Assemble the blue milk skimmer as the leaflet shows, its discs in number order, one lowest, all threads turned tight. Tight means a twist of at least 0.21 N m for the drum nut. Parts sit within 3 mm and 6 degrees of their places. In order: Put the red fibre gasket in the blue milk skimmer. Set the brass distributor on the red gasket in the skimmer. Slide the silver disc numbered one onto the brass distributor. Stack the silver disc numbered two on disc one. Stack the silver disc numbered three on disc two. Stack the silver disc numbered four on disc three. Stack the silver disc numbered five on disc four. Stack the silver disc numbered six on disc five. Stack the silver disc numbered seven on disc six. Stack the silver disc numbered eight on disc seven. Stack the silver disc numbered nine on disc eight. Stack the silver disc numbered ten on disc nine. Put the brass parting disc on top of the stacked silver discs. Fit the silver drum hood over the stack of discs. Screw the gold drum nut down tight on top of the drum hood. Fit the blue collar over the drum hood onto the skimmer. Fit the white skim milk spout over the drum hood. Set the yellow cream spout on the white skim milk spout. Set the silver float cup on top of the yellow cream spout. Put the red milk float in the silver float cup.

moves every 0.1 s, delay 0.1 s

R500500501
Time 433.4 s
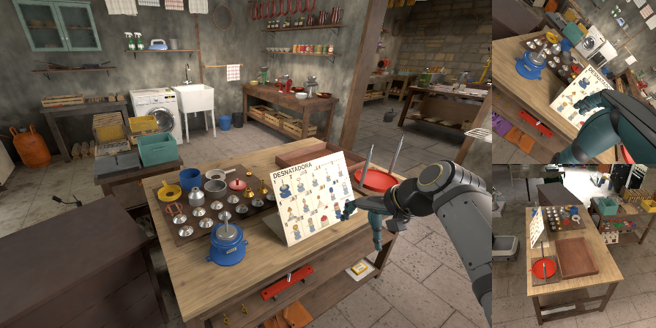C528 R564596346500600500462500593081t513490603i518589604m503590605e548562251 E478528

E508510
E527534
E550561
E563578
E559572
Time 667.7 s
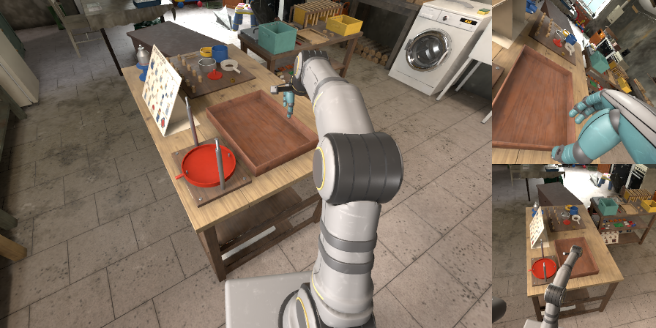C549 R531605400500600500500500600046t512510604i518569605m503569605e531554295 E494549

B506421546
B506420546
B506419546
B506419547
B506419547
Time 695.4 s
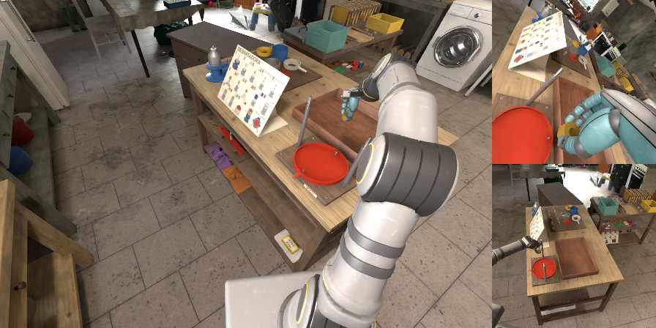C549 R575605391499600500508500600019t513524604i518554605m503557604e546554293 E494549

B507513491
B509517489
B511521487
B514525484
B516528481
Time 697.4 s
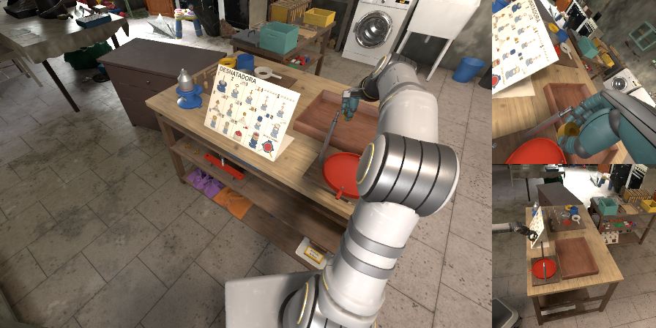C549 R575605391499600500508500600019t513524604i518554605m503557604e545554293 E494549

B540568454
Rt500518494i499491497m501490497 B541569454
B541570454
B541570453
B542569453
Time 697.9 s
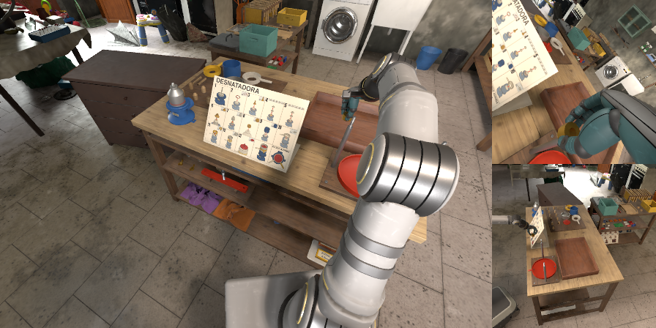C549 R575605391499600500508500600019t512524604i518554605m503558605e546554293 E494549

B542569453
B541569454
B540569454
B540568455
B540567456
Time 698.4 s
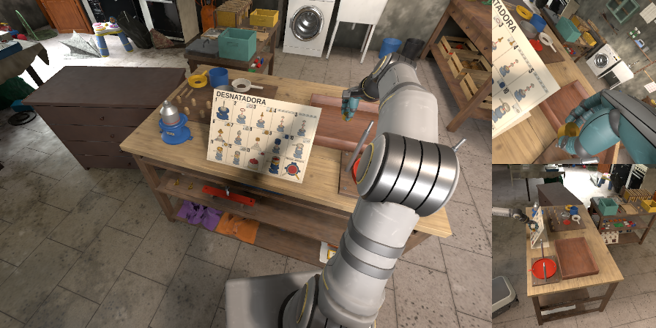C549 R575605391499600500508500600019t512524604i518554605m503558605e546554293 E494549

B539565457
B538563457
B536562458
B535560460
B534558461
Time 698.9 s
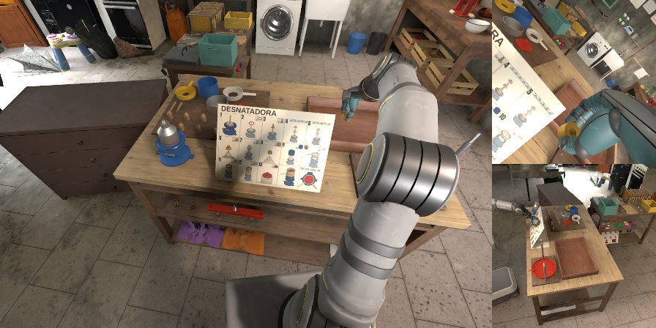C549 R575605391499600500508500600019t512524604i518554605m503558605e546554293 E494549

B533556463
B531554464
Rt502518494 B529551466
B527547468
B525544471
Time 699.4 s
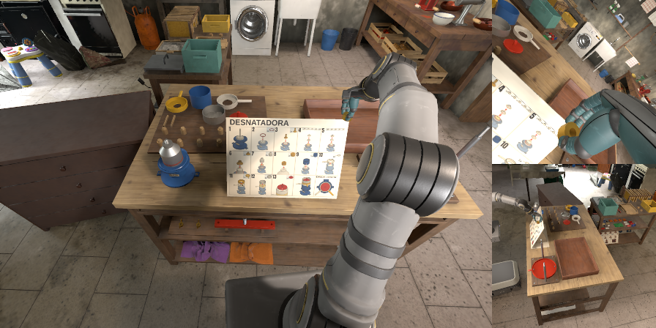C549 R575605391500600500508500600019t512524604i518554605m503558605e546554293 E494549

B524541473
B522538475
B520535477
B517531479
B515527482
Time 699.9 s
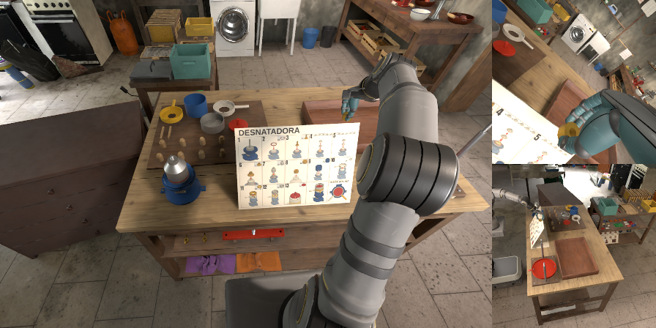C549 R575605391500600500508500600019t512524604i518554605m503558605e546554293 E494549

B513523485
B511520487
B509516490
B506512493
B504507495
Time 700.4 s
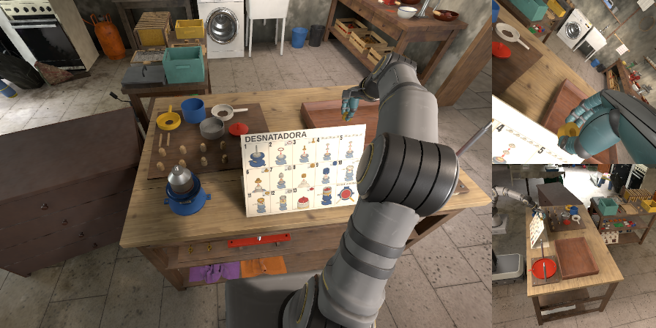C549 R575605391500600500508500600019t512524604i518554605m503558605e546554293 E494549

hold
hold
hold
hold
hold
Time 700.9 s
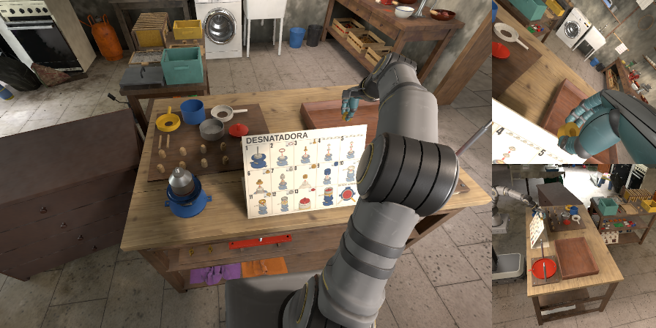C549 R575605391499600500508500600019t512524604i518554605m503558605e545554293 E494549

B500503500
Rt503518494 B501514502
B501529504
B502544506
B502554508
B502559508
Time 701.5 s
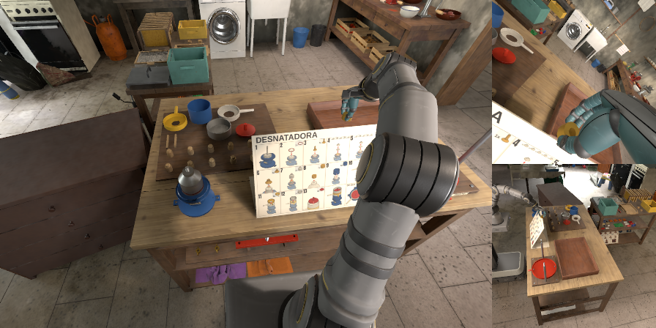C549 R574605391499600500508500600019t513524604i518554605m503557605e545554293 E494549

B502557508
B502548507
B501535505
B500519503
hold
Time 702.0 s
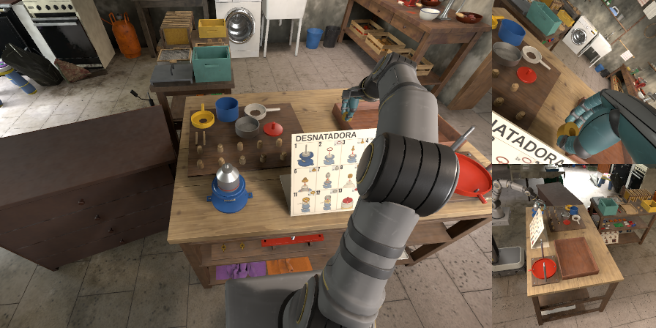C549 R575604391500600500508500600019t513524604i518554605m503557605e547554293 E494549

hold
hold
hold
hold
hold
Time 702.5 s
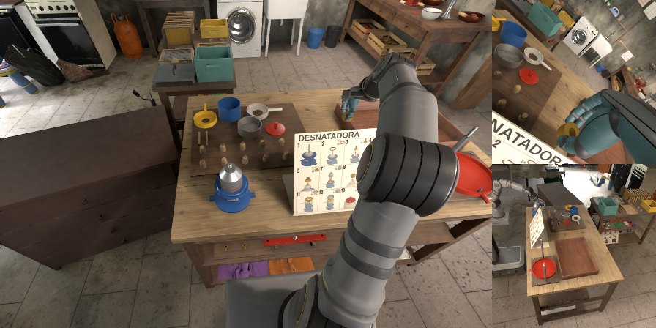C549 R575605391499600500508500600019t513524604i518554605m503557605e545554293 E494549

R495499499500496500500
R488499497500491500500
R479498495500484500500t500518494m501490496
R474498493500480500500
R470497492500477500500
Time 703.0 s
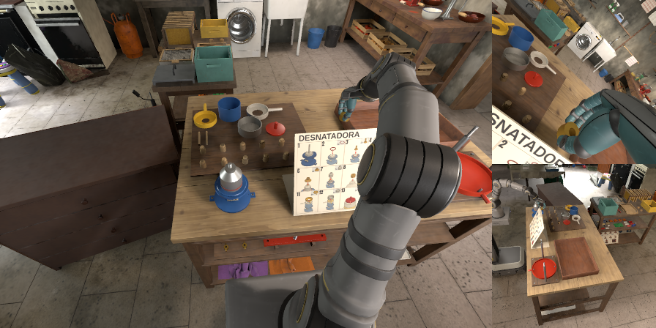C549 R571604391500600500500500600019t513524604i518554605m503557605e545554292 E494549

R469497492500475500500
R468498492500475500500
R468498492500475500500
R468499492500475500500
R468499492500475500500
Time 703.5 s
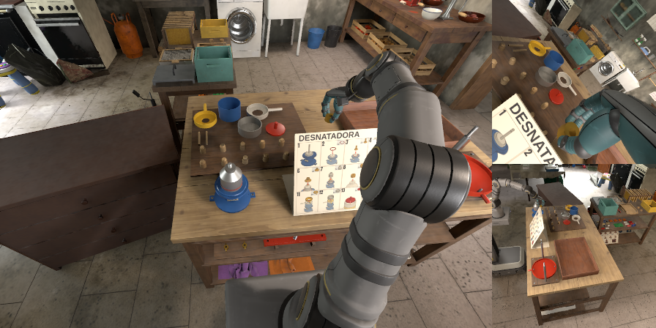C549 R559604387500600500467500594019t513524604i518554605m504557605e545553290 E494549

R468501492500475500500
R468502492499475501500
R468504492499475501500
R468504492499475501500
R468506492500475500500
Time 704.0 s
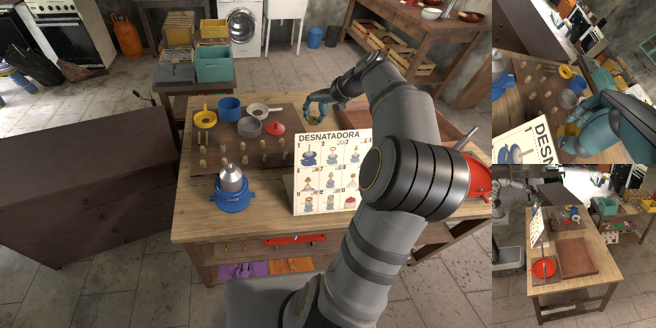C549 R546604384500600500436500577019t513524604i518554605m504557605e545553290 E494549

R468507491500475500500
R468509491500475500500
R468510492500475500500
R468511492500475500500
R468513492500475500500
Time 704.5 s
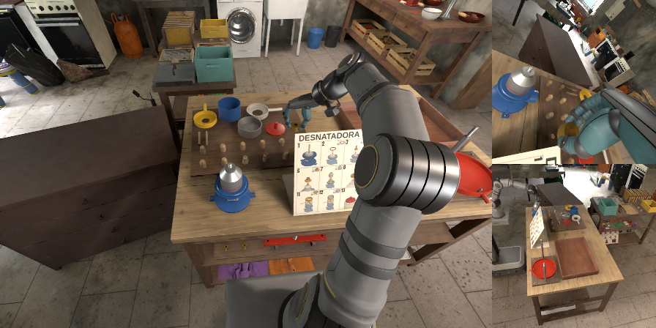C549 R533607381500600500413500550019t513524604i518554605m504557605e545554293 E494549

R468515492500475500500
R468516492500476500500
R468517492500476501500
R468518492500475501500
R468519492500475500500
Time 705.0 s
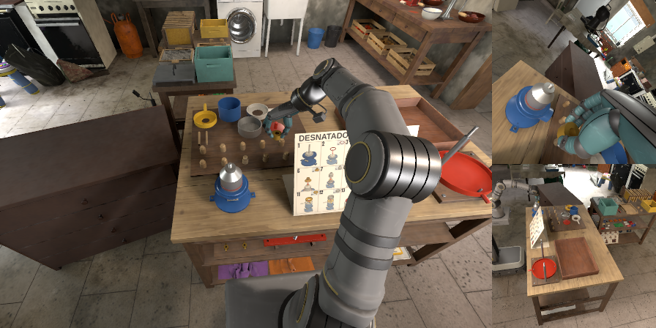C549 R519613377500600500402500518019t513524604i518554605m504557605e544557298 E494549

R468519492500475500500
R468519491500475500500
R468518491500475500500
R468517491499475500500
R468515492500476500500
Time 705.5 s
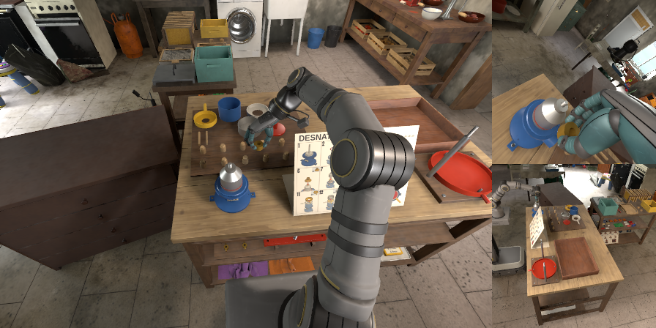C549 R506621374500600500402500482019t513524604i518554605m504557605e542562305 E494549

R468513492500476500500
R468511492500476500500
R468509492500475500500
R470508492500476500500
R474507493500480500500
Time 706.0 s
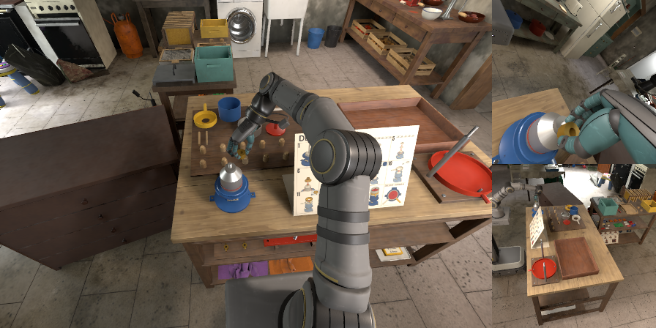C549 R493627370500600500414500450019t513524604i518554605m504557605e537568312 E494549

R480505494500484500500
R488503496
hold
hold
R500499500
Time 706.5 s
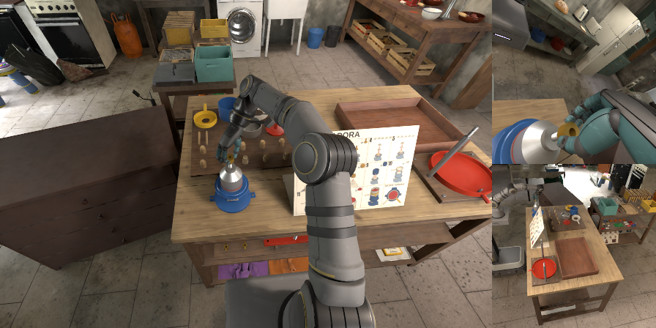C549 R485629368501600500426500433019t513524604i518554605m504557605e532573316 E494549

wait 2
R501503498
R502506497500499501500
R502509497
R502510499
R501512500
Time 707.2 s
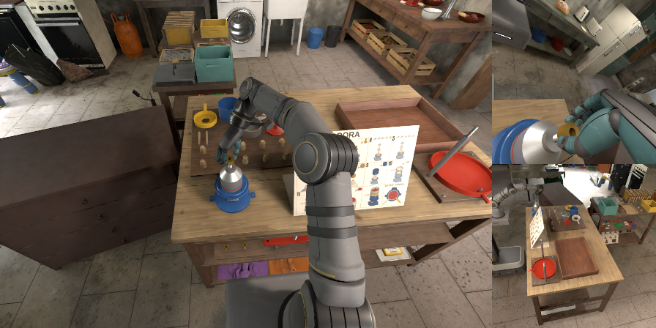C549 R485631368500600500426500432019t513524604i518554605m504557605e532573316 E494549

R501512500
R500509500t502518494i499493498
hold
hold
R499501500500521500500
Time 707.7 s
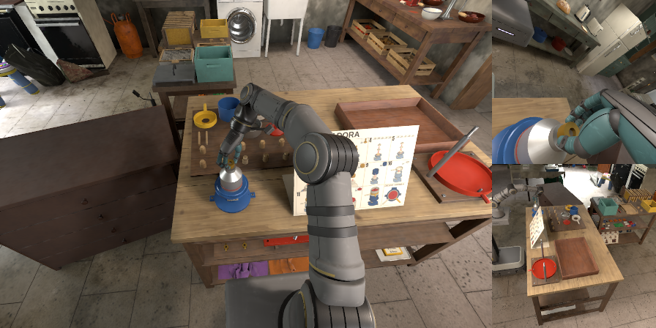C549 R485635368500600500427500432020t513523604i518554605m504557605e532574317 E494549

R498501499500541500500
R498501499500558500500
R497501499500563500500
R497501500500565500500
R498501501500565500500
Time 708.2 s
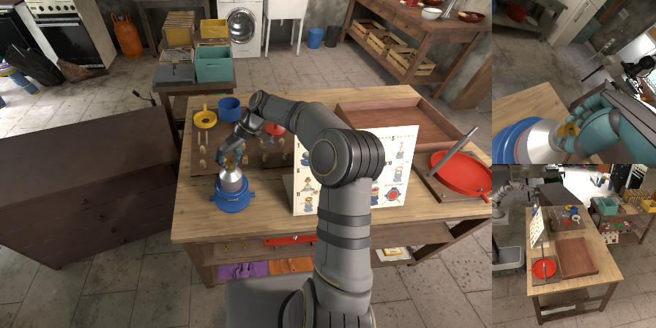C549 R485635367500600501405500469020t514523604i518554605m504557604e536563307 E494549

R498501501500566500500t500520494
R499501502500564501500
R499501502500559501500
R500501502500553500500
R500501502500548500500
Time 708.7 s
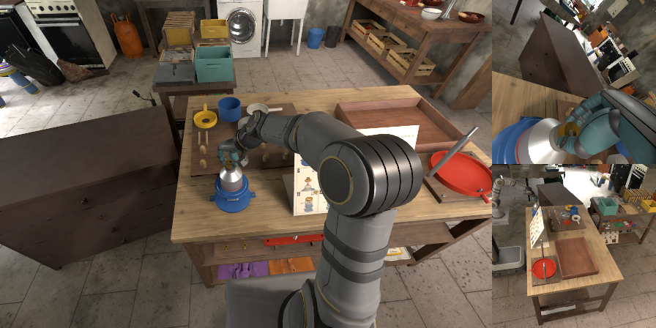C549 R484635368500600500422500562020t513524604i518554605m504557605e532551290 E494549

R500501503501544500500
R500501503501543500500
R500501503500543500500
R501501503500549500500
R501501504501557499500
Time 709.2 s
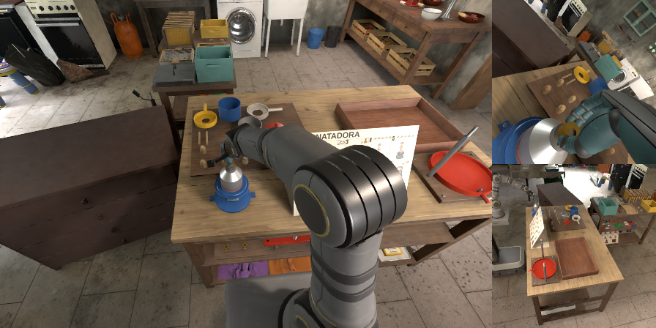C549 R483635368500600499474501597019t513524604i518554605m504558605e522550282 E494549

R502501504501563498500
R503500504501565498500
R504500504501566498500
R504501503501562498500e455531518
R503501501500545498500
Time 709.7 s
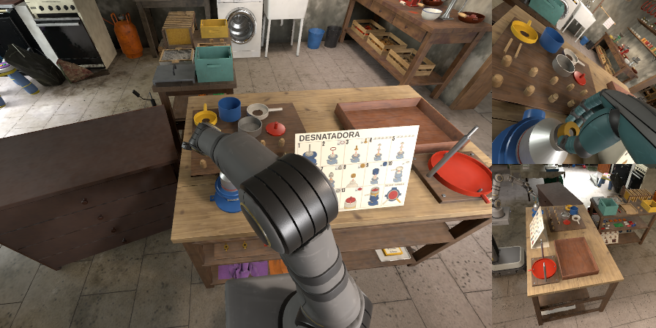C549 R484635369499600499554501584020t513524604i518554605m504557605e507555284 E494549

R502501500500525498500
R502500500500510499500
hold
hold
hold
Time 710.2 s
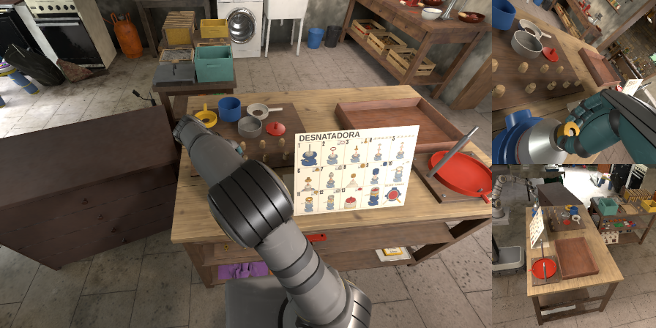C549 R484635370500600500583500556020t513524604i518554605m504557605e499561287 E494549

R502501500t500510497i500496499m500495498
Rt501500500i500499500m500499500
Rt500499500i500501500m500501500
Rt500499500i500502500m500502500
Rt499499500i500503500m500503500
Rt499498500i500503500m500503500
R501499500t499494500i500506500m500505500
